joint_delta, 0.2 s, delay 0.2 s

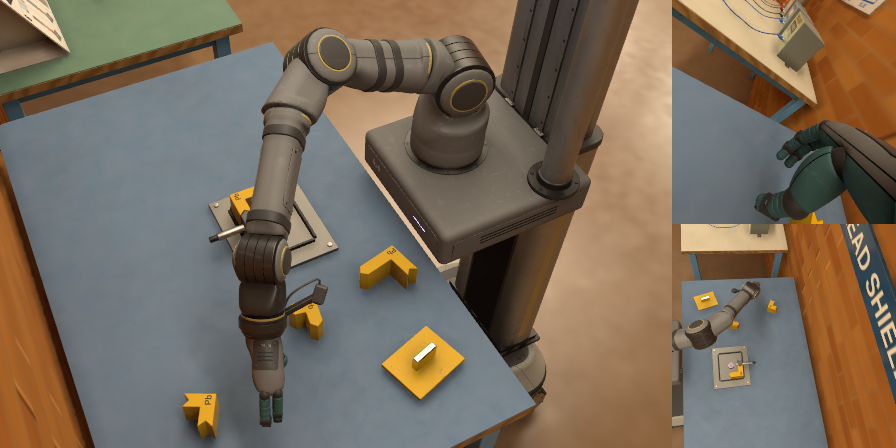R joints 10 63 60 78 -47 33 -14, 533 317 79, 0 0 -100, 45 89 0, 42, tips 13 12 104, 18 66 105, 4 67 105. Torso joints 575. Base. Camera 678 812 1082, -28 -57 -77, -90 44 0

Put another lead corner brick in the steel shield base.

R505500502504501498498501t500499500i500501500m500500500 B501485500
